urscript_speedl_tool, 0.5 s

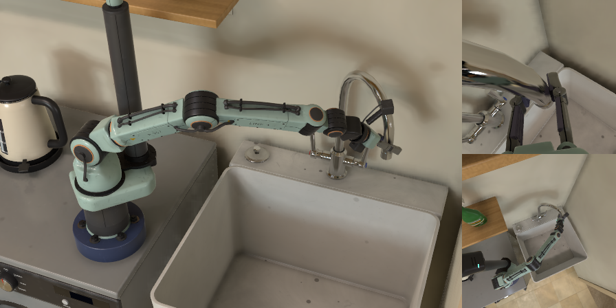R 325 998 1203, 70 61 37, 46 1 -89, 22. Camera 2092, -2 64 76, 100 3 0

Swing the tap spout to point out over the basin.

speedl(in_tool([-0.018, -0.002, -0.024, -0.13, -0.01, 0.10]), a=5)
rq_move(255)
